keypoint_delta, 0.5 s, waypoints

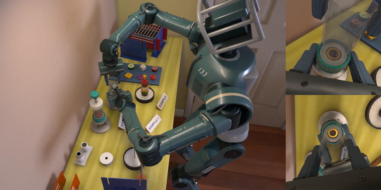R -146 917 914, 1 100 0, 97 -1 24, 46. L -145 997 914, -35 45 82, 92 1 39, 57. Base. Camera 1075, 0 74 67, 100 0 0

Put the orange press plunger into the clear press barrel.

R499502503487499498509500498 L502501500514499509477499488 B500500500
